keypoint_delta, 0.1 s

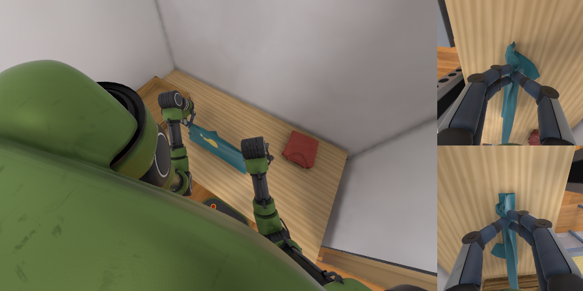R 153 678 271, -2 100 -3, -55 -4 -83, 0, tips 0 -10 145, 12 3 146, -12 3 146. L -162 677 483, -3 100 -4, 55 5 83, 0, tips 0 11 145, 12 -4 146, -12 -4 146. Base. Camera 857, 0 89 45, 100 0 0

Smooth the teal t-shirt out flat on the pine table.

R486489479504501503504502503t500522488i500483491m500482490 L489489483504499505504500505t500478488i500519490m500517491 B500500500
